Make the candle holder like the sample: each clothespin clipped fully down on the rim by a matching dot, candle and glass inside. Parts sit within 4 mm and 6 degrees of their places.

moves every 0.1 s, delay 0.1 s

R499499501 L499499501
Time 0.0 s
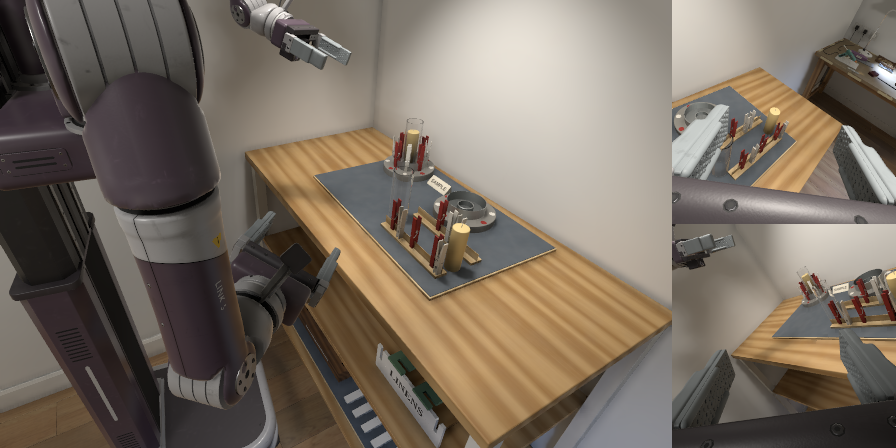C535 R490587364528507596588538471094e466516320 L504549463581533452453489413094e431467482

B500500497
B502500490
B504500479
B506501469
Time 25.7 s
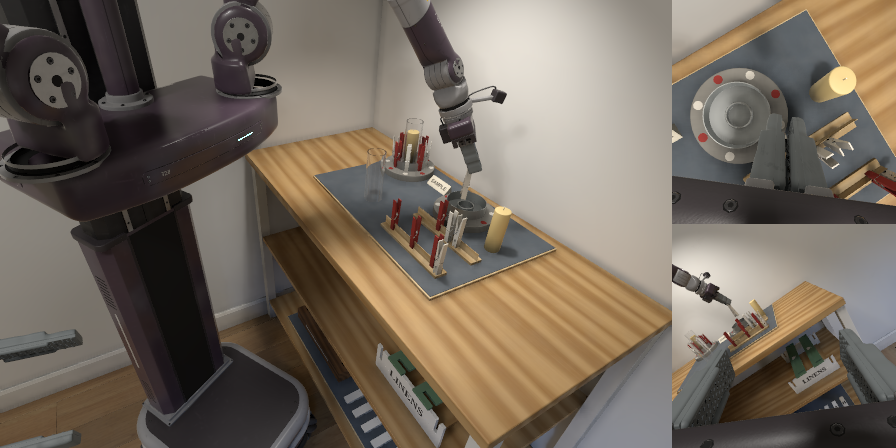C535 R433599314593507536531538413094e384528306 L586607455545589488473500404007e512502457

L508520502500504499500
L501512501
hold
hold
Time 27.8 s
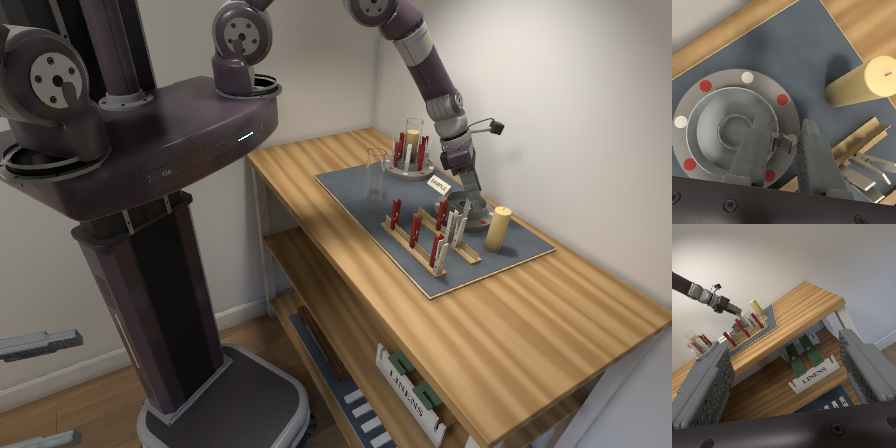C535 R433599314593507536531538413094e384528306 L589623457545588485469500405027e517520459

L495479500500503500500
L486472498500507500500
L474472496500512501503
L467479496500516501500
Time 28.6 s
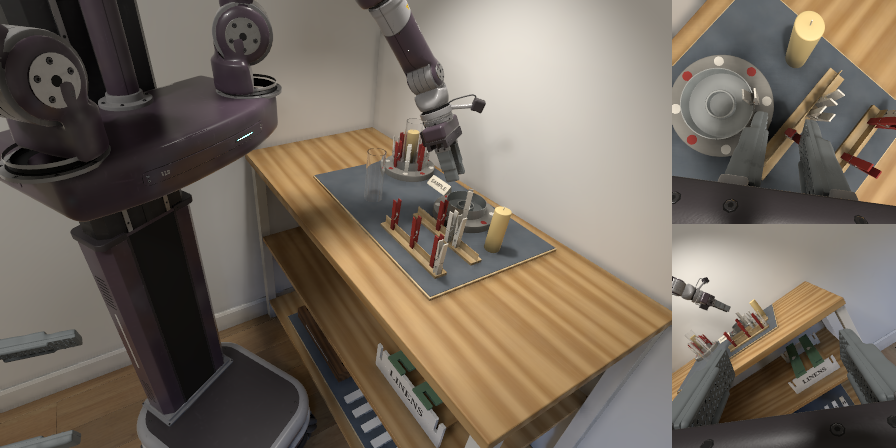C535 R433599314593507536531538413094e384528306 L572609453539588473443500418030e503507460

L463501495499519500503
L462501494499518500500
L463502495500518501500
L464507495500518501500
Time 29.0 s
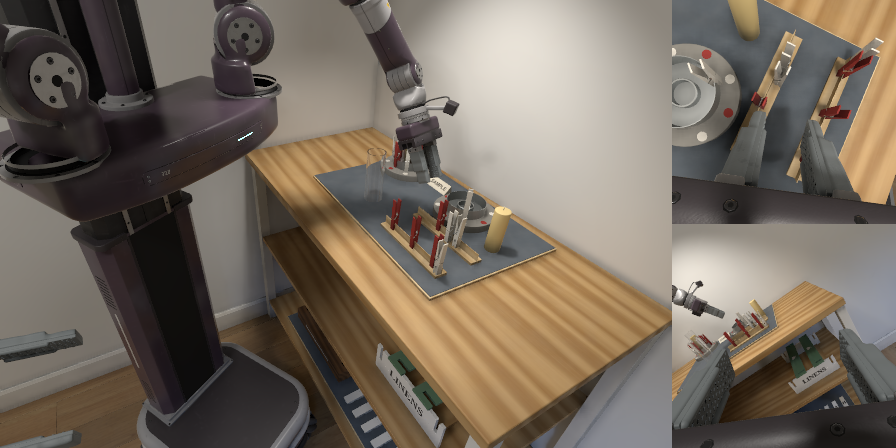C535 R433599314593507536531538413094e384528306 L557609450531588464423501436033e495506461

L467512496500516501500
L477516498500511501500
L487516499500507501500
L495511500
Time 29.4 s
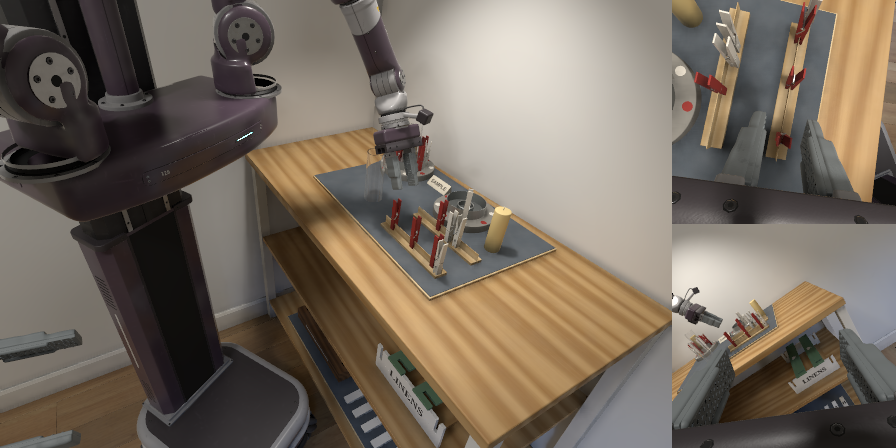C535 R433599314593507536531538413094e384528306 L544614448522589459411500454033e494505462

L499504500
hold
hold
L500506501500499500500e505503502
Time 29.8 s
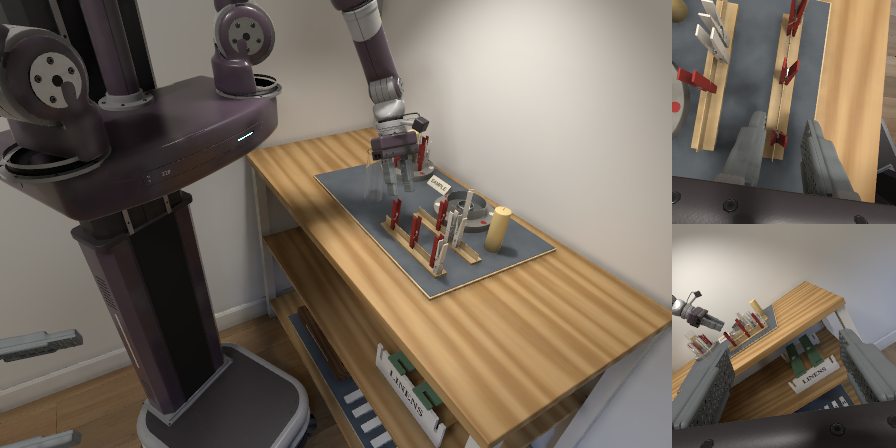C535 R433599314593507536531538413094e384528306 L542617447520589458410500456033e496507462

L501512502499498500500e510506503
L501514502e510508503
L501513501e509507502
L500511501e507506501
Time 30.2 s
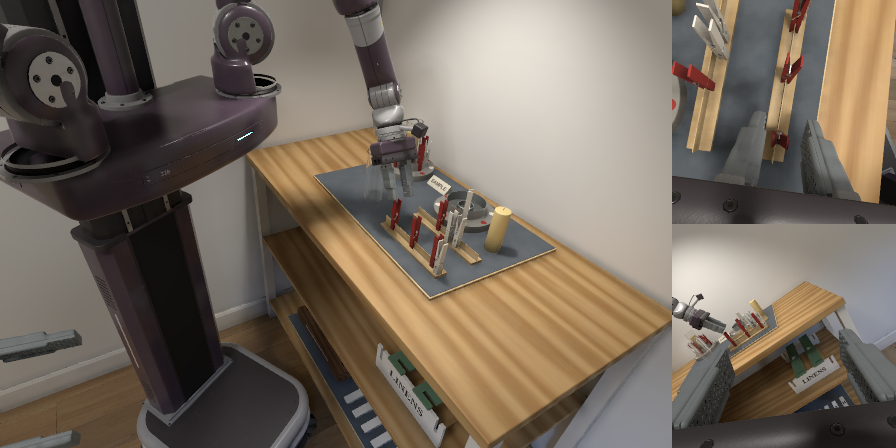C535 R433599314593507536531538413094e384528306 L542621447520588458411499455033e499509463

L499509501e506506501
L500505501
hold
L500500500
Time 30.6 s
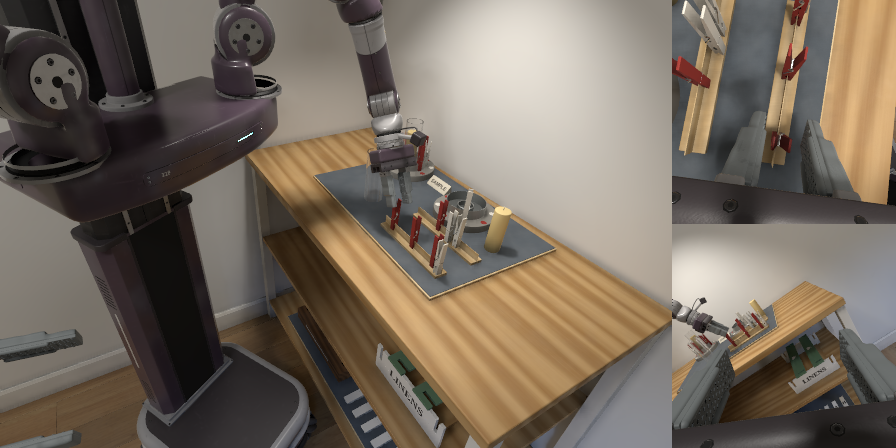C535 R433599314593507536531538413094e384528306 L542625448521588458411499455033e502512464

L500500500500500499486
hold
L500499501500500500500
hold
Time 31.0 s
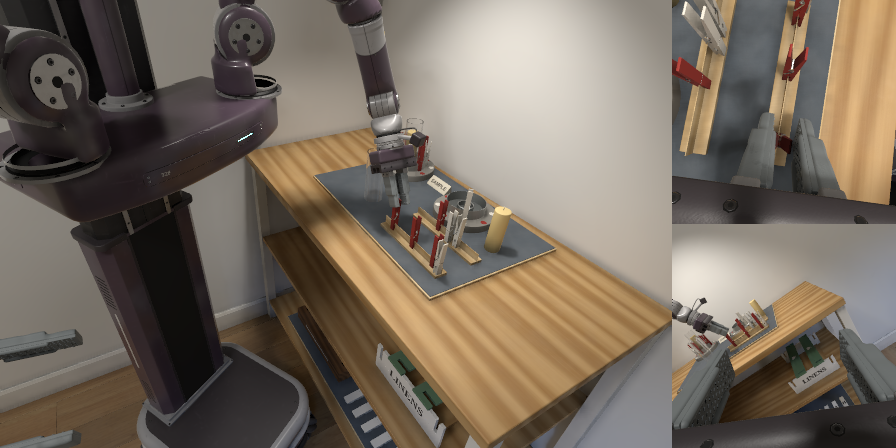C535 R433599314593507536531538413094e384528306 L543625447521588458411500455019e501512464

hold
hold
L500500501500500500481
hold
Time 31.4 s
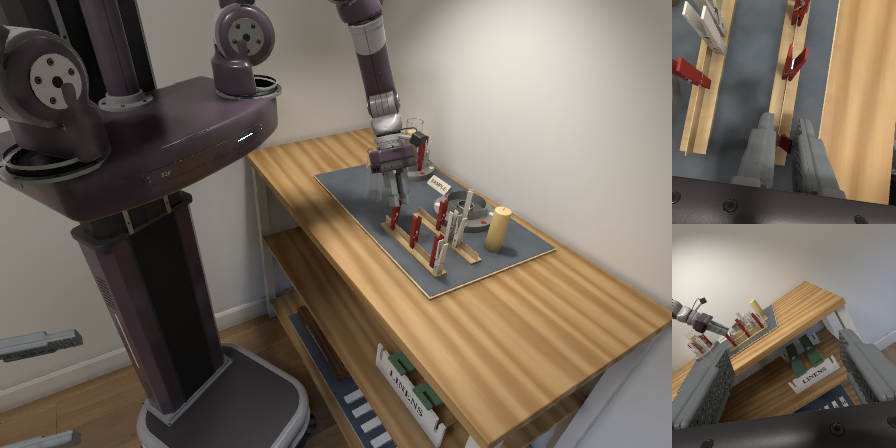C535 R433599314593507536531538413094e384528306 L542625447521588458411500455017e501512464

hold
hold
L500494500
L500485500
L505477502
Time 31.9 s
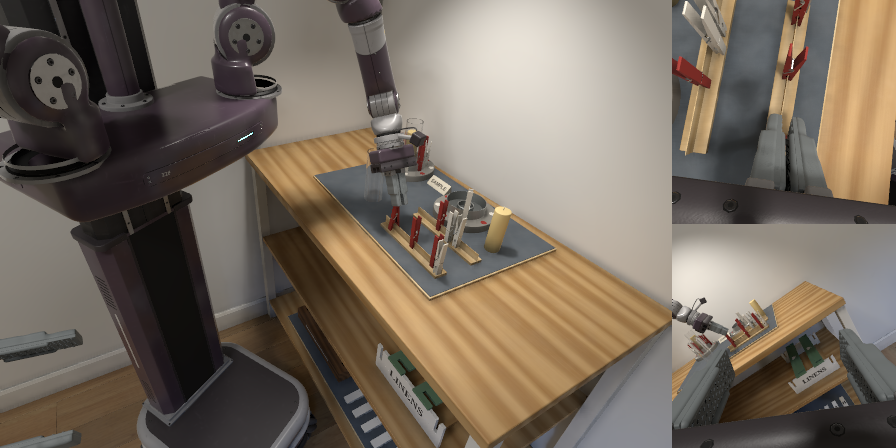C535 R433599314593507536531538413094e384528306 L542624447521588458411500455007e501511464

L514473505
L527477510
L539489513e525498508
L546498515e531508509
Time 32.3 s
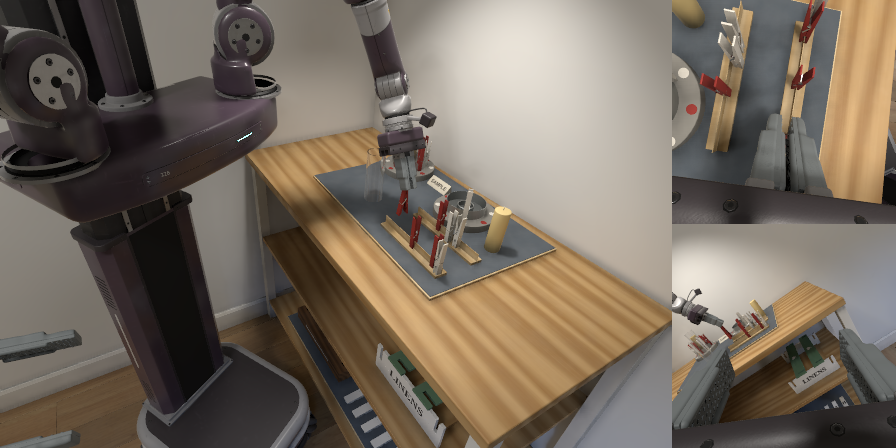C535 R433599314593507536531538413094e384528306 L548614450521588458411500455007e502504464

L549501516
L547501516500500499500
L544499515
L536499512501500499500
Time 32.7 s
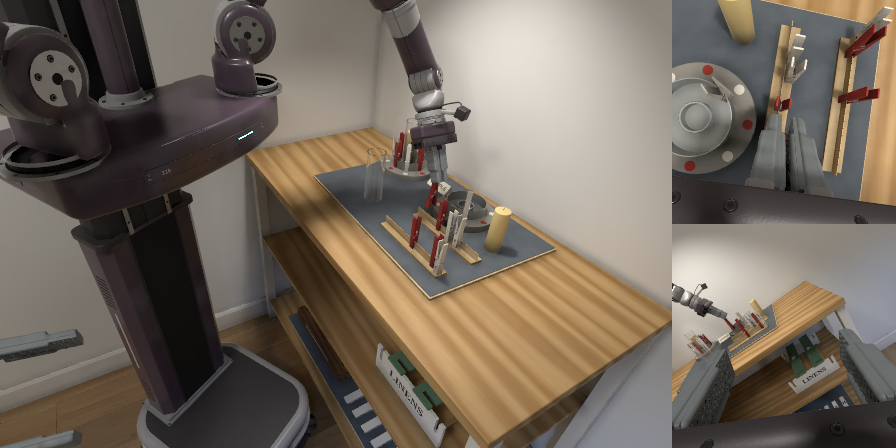C535 R434599314593507536531538413094e384528306 L568614457520588458410499456007e515509469

L527499509
L517499505
hold
hold
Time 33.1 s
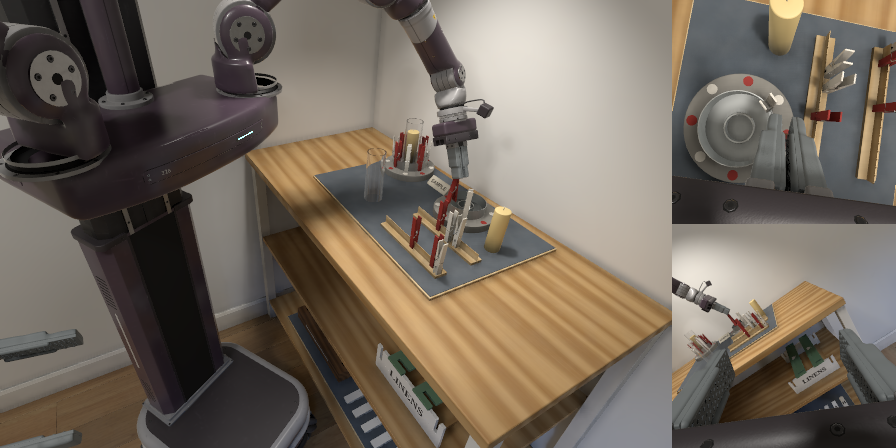C535 R433599314593507536531538413094e384528306 L580614462520589458410500456007e521514471

L499499501
hold
L499503500
L499508500
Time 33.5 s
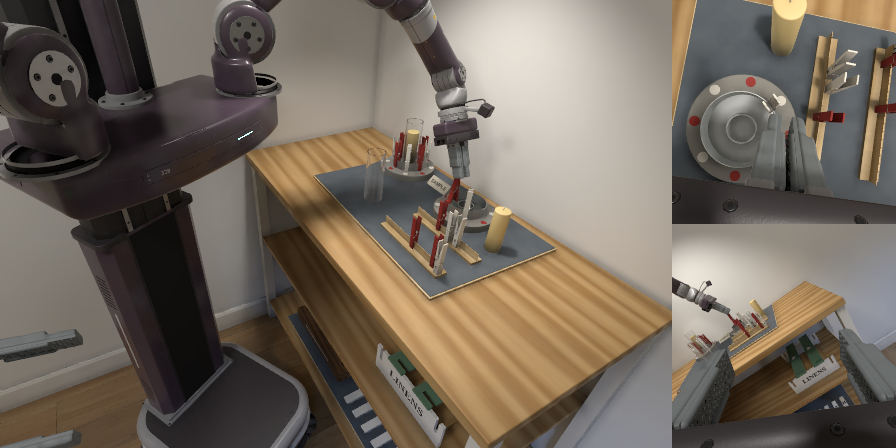C535 R433599314593507536531538413094e384528306 L580614462521589458410500456007e521514471

L499512500500499499500
L500514500
L500514500
L500512500
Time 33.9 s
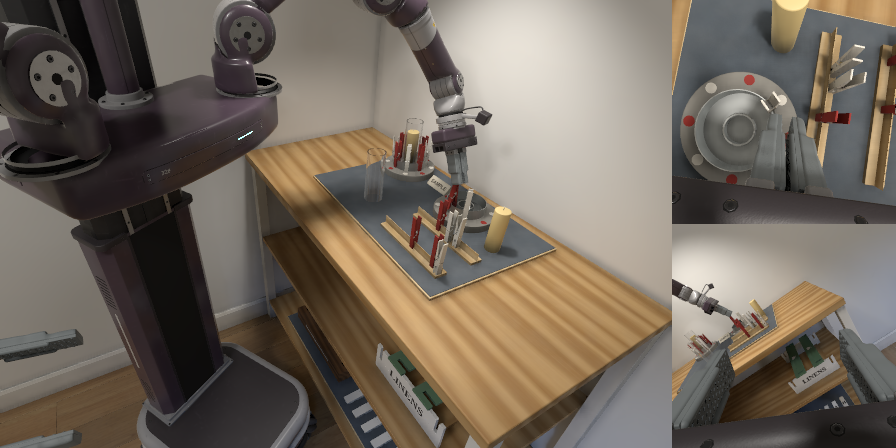C535 R433599314593507536531538413094e384528306 L580619461522588459411501455007e522518471

L499508500
L499504500
hold
hold
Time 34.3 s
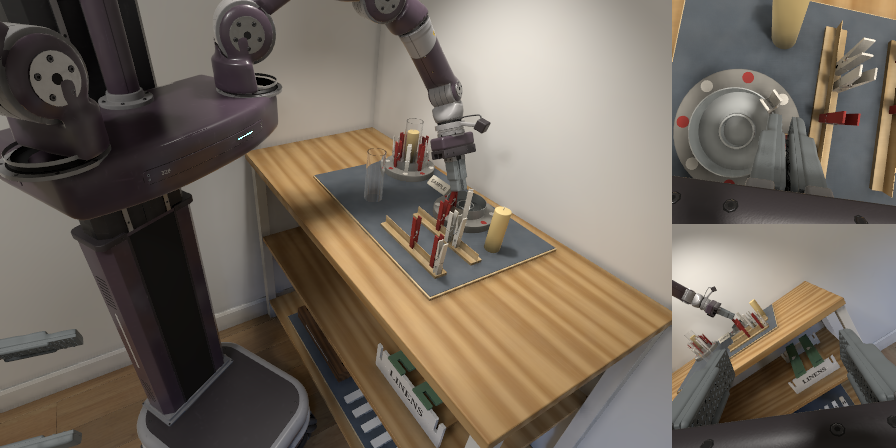C535 R433599314593507536531538413094e384528306 L580622461522588459411501455007e522521471

hold
L499501501500500500520
hold
hold
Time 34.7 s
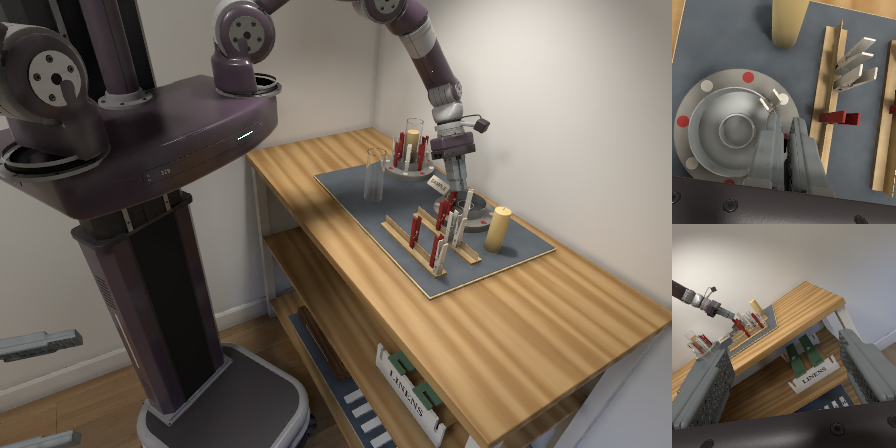C535 R433599314593507536531538413094e384528306 L580623461522588459411501455024e522521471

hold
L500493500
L499483500
L495474495499500500500
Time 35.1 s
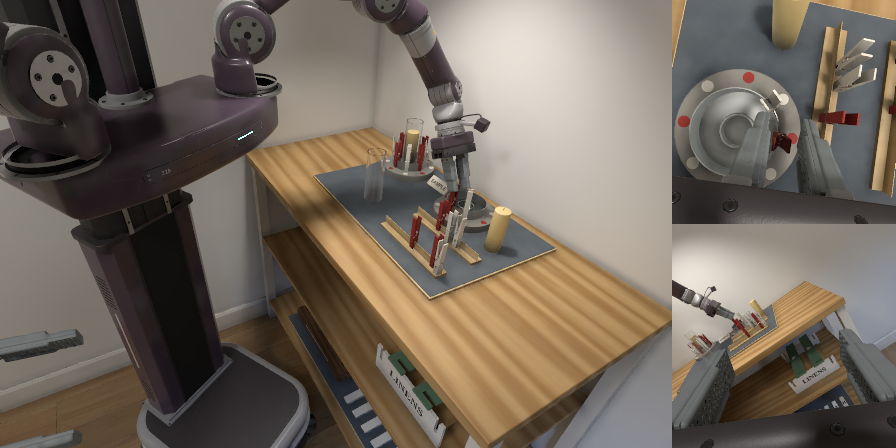C535 R433599314593507536531538413094e384528306 L580621461522588459411501455027e522520471

L488468487498501500503
L480476477498501500506
L475495470497500500500
L477511473497500500500
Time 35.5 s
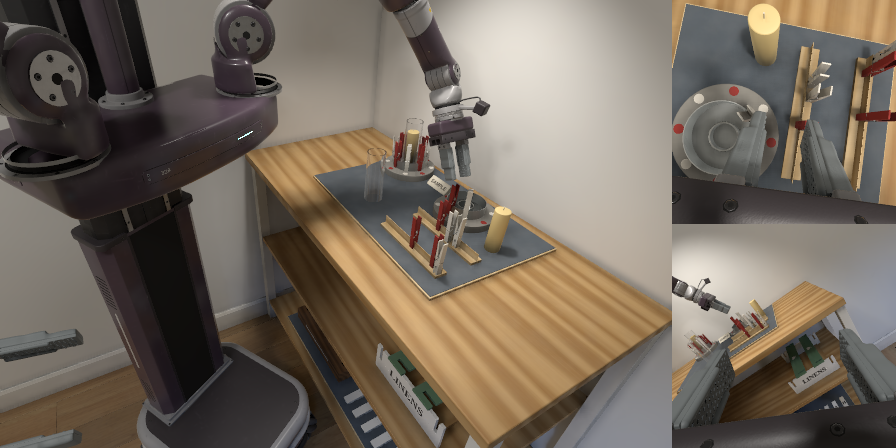C535 R433599314593507536531538413094e384528306 L575611454522587457411501455033e518509468

L487517485
L495515494
L498508499499500500500
L499501501
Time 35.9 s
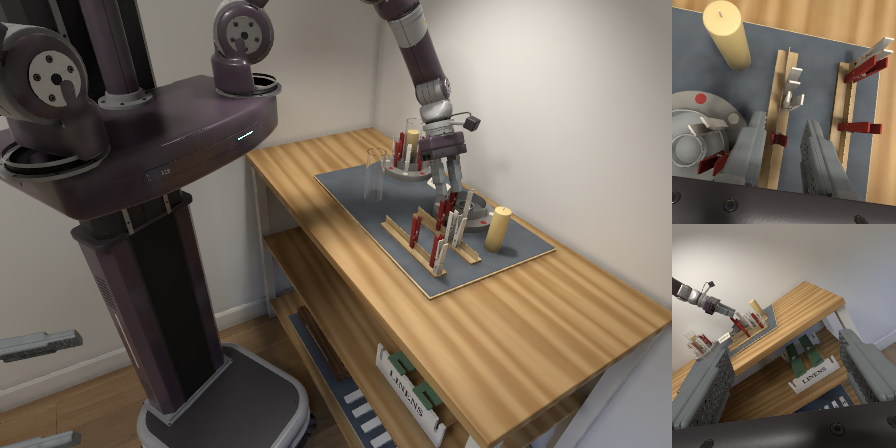C535 R433599314593507536531538413094e384528306 L570617447522587455411500455033e516511464

hold
hold
hold
L501506501
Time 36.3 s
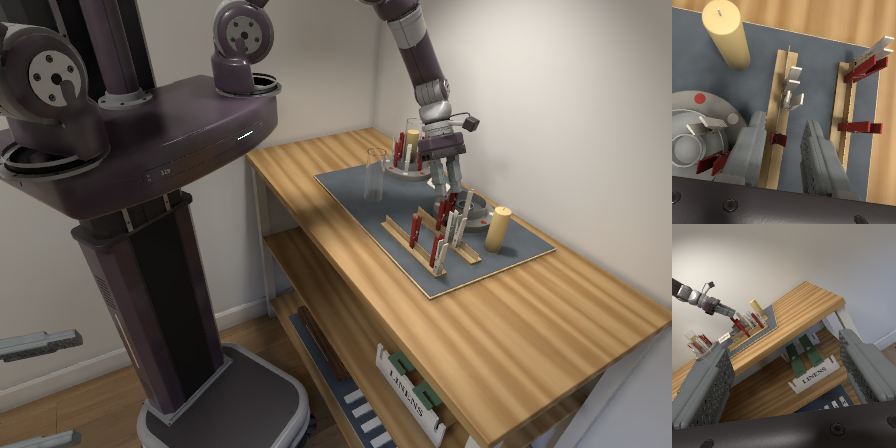C535 R433599314593507536531538413094e384528306 L570617447523586455411500455033e516512465

L502512500501499499500
L501514500
L500512500
L499511501
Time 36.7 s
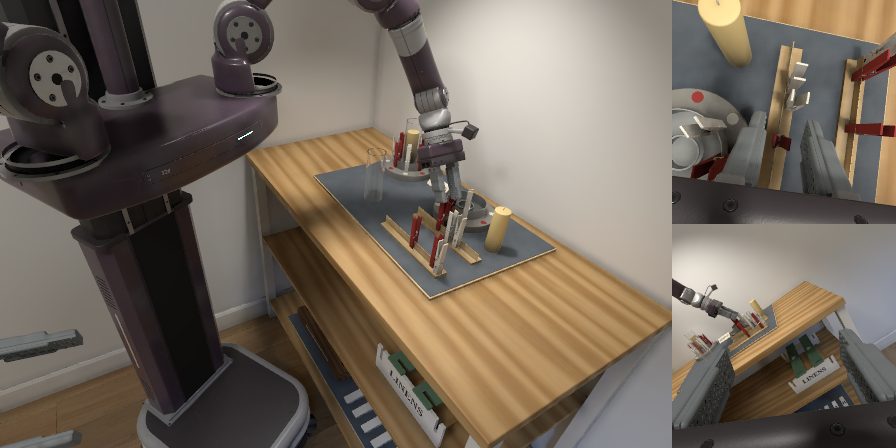C535 R433599314593507536531538413094e384528306 L570622447523587456411501454033e517515464

L499509501500500499500
L500505501
hold
hold
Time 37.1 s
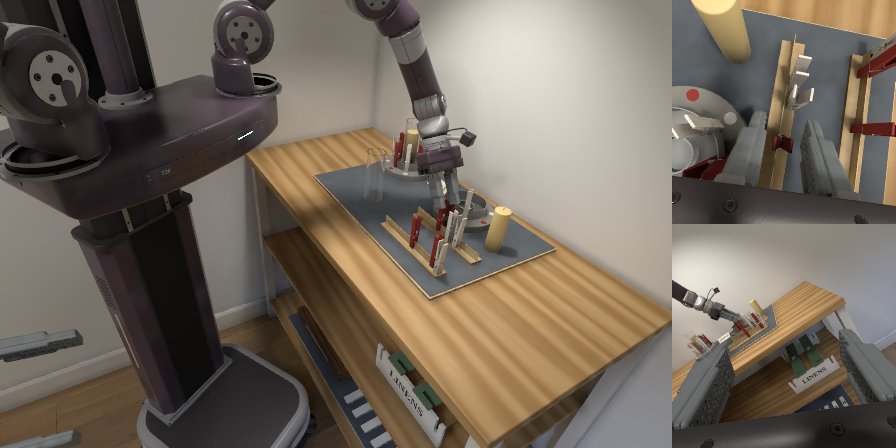C535 R433599314593507536531538413094e384528306 L570625447524586456411501455033e518518465

L499499501500500500486
hold
hold
L500500500
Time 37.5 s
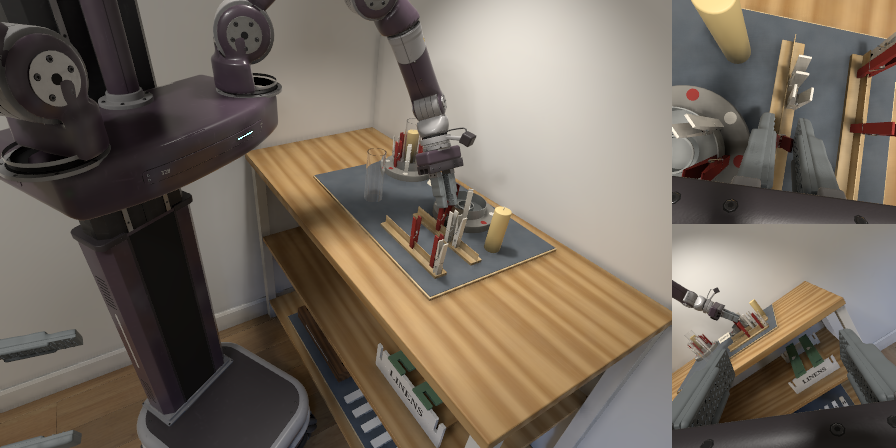C535 R433599314593507536531538413094e384528306 L570625447524586456411502455019e518518465

L500500500500500500481
hold
L499498501
L499489501
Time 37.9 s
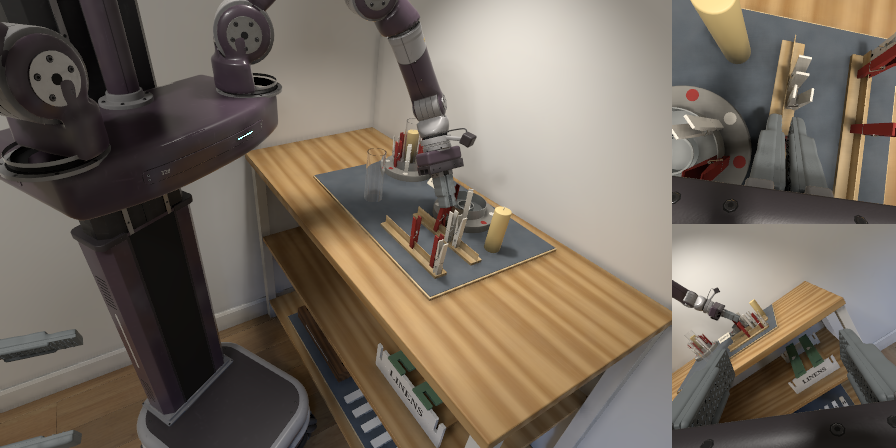C535 R433599314593507536531538413094e384528306 L570625447524586456411501455007e518518465

L500479501
L502466502
L503458503
L510455508
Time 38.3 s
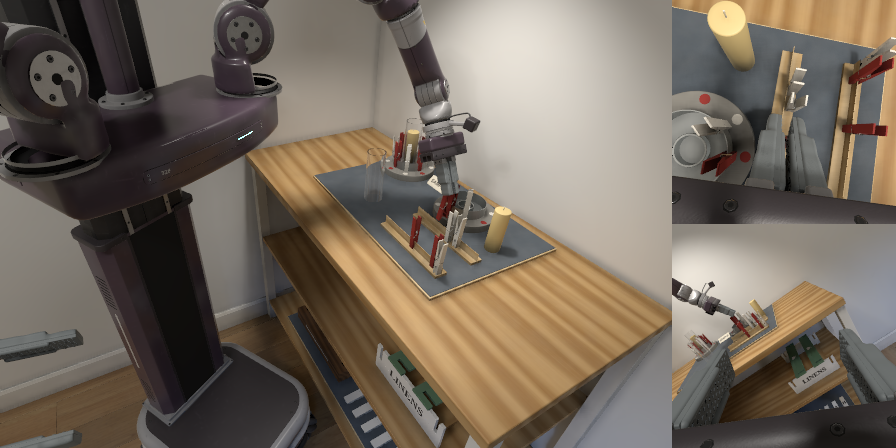C535 R433599314593507536531538413094e384528306 L571615448525586456411502454007e516512464

L517457513
L527466520499501501500
L535477525
L540489528
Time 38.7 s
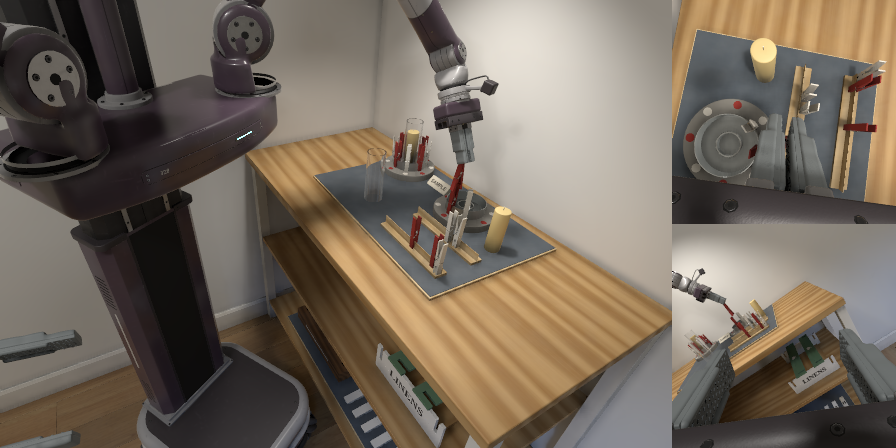C535 R433599314593507536531538413094e384528306 L579599454523586455411501455007e516502466

L541498529500500500500
L540509528500500500500
L536518526
L528528521500500499500
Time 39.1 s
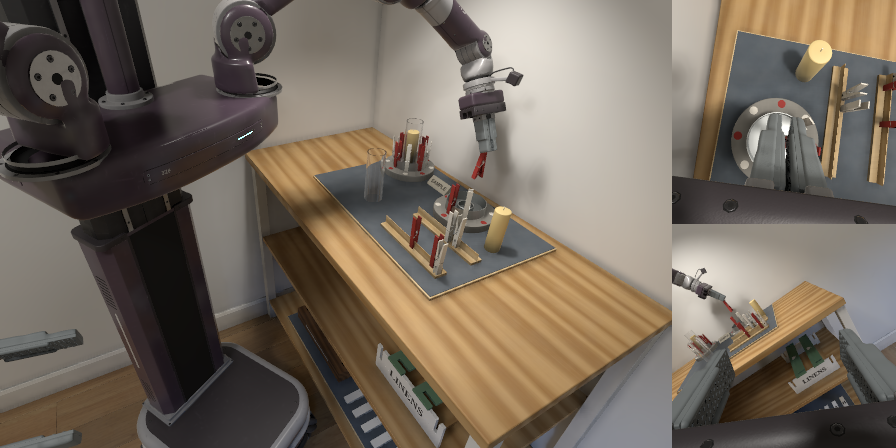C535 R433599314593507536531538413094e384528306 L596599467521586455410499456007e525512473

L520534514
L510531507
L503522503
L500511501
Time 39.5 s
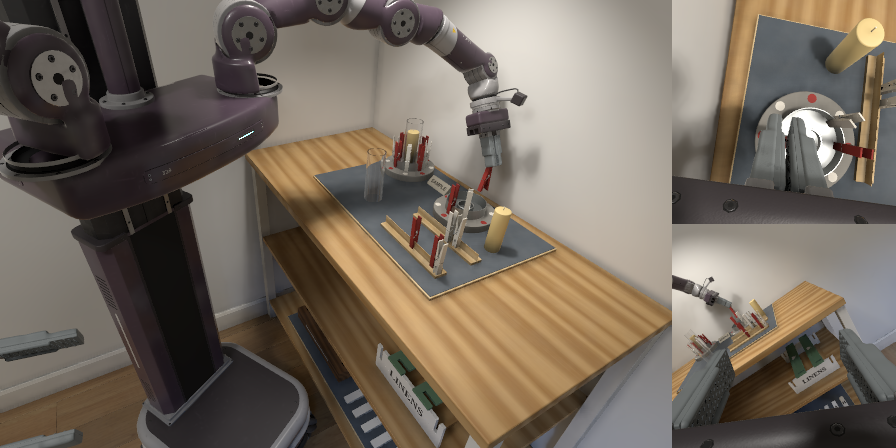C535 R434599314593507536531538413094e384528306 L603612473522586454410499456007e531532478

hold
L500499500
hold
L499500500
L499505500
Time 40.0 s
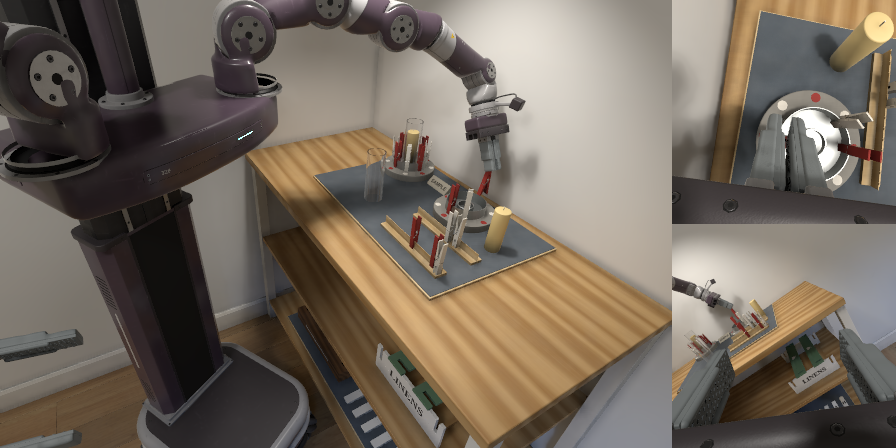C535 R433599314593507536531538413094e384528306 L603614473522586455410500456007e531534478

L498510500500499500500
L498513500
L499514500
L500513500
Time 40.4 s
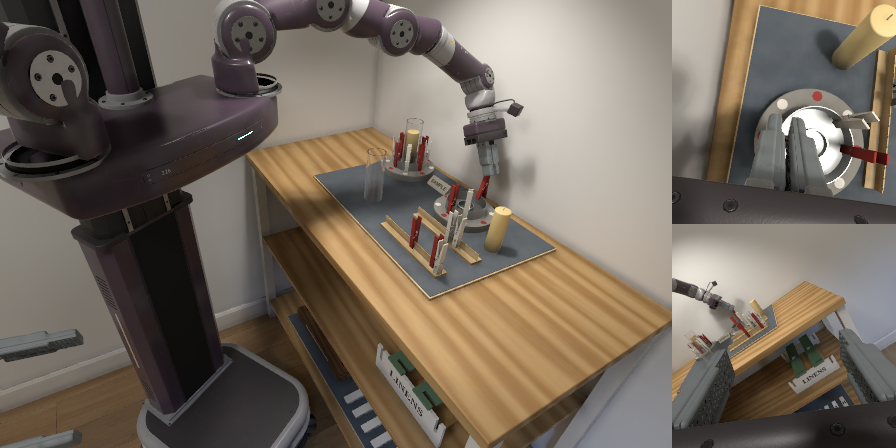C535 R433599314593507536531538413094e384528306 L602618472522586455411500455007e531537478

L499511500
L499506501
hold
hold
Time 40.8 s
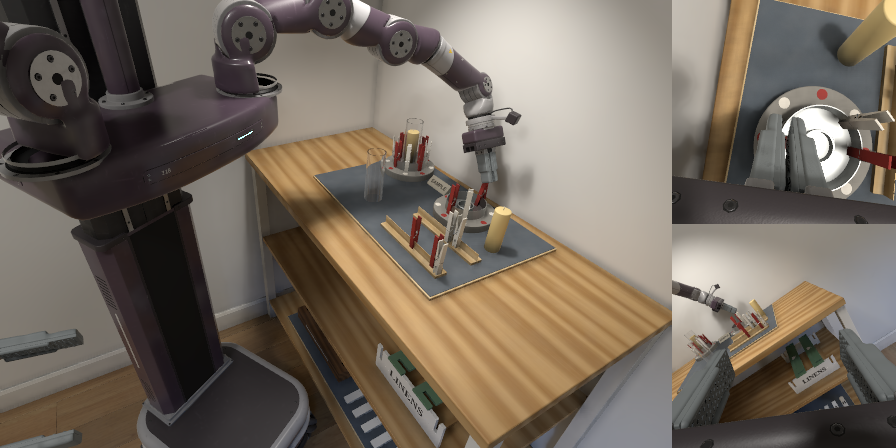C535 R433599314593507536531538413094e384528306 L603622472523586455411500455007e531541478

hold
L500500501500500500500
hold
hold
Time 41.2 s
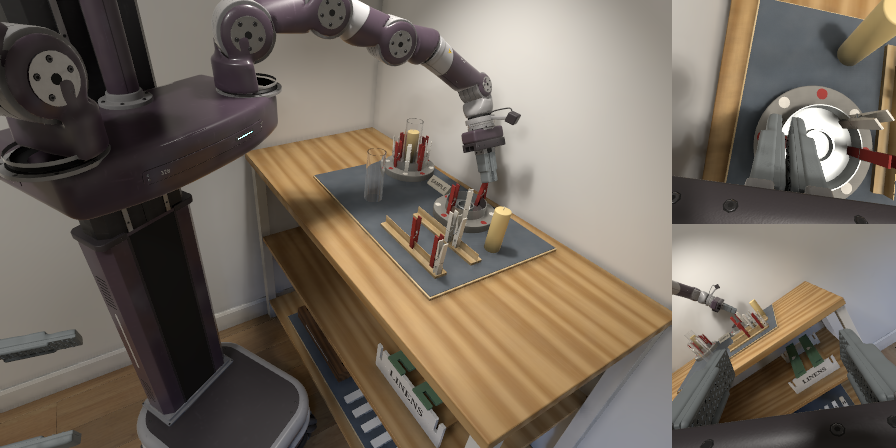C535 R433599314593507536531538413094e384528306 L602622473523586455411500455007e531541478

hold
L499499500
hold
hold
hold
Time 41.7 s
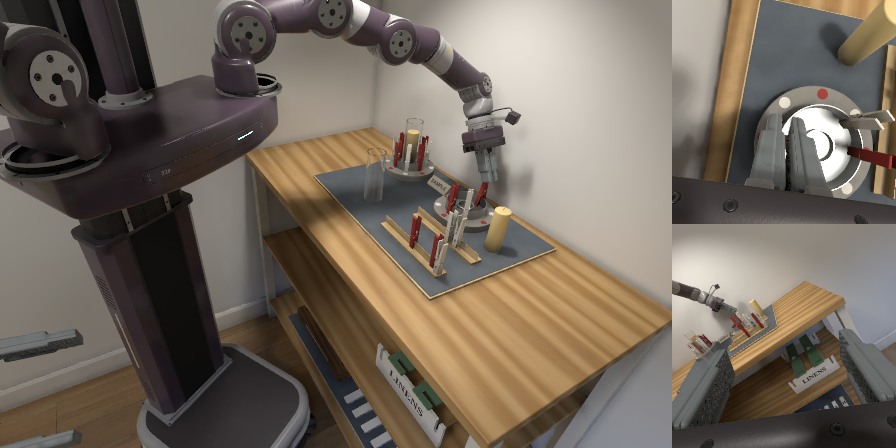C535 R433599314593507536531538413094e384528306 L603622473523586455411500455007e531541478

L500499501500500500520
hold
hold
hold
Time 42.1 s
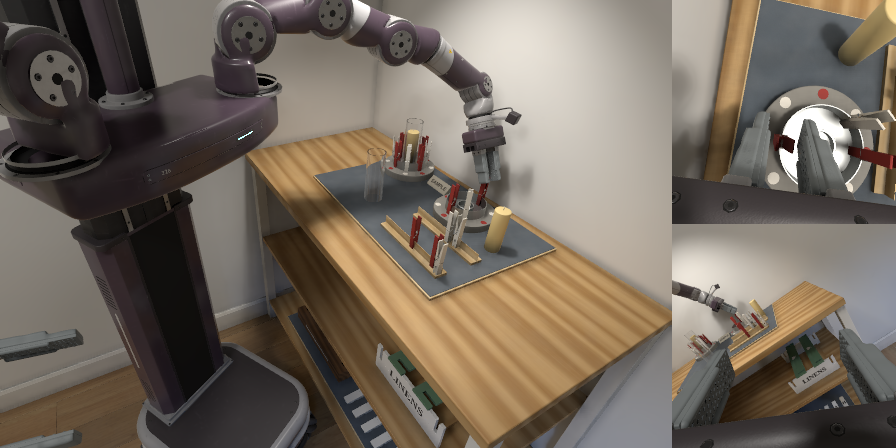C535 R433599314593507536531538413094e384528306 L603622473523586455411500455027e531542478

hold
L498493499
L496483498499500500500
L490474491497500499500
L480469480496500498500
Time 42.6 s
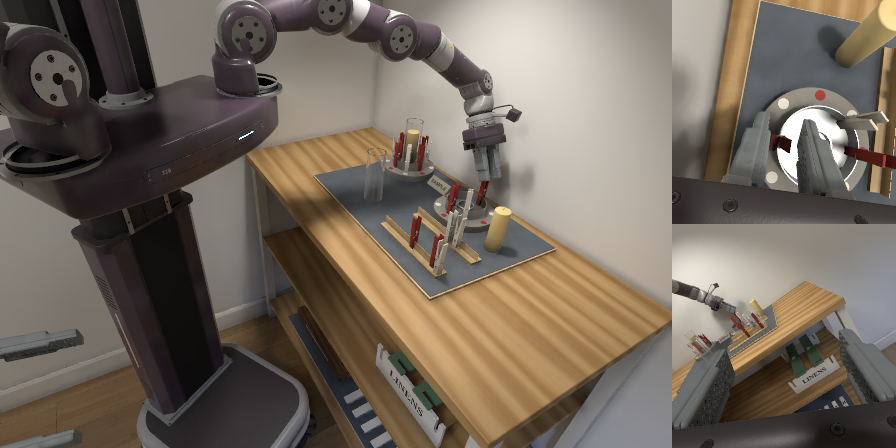C535 R434599314593507536531538413094e384528306 L602619472523586455411500455027e531538478

L470474470494501498500
L463485462492502498500
L460495458492502497500
L460499458492502497500
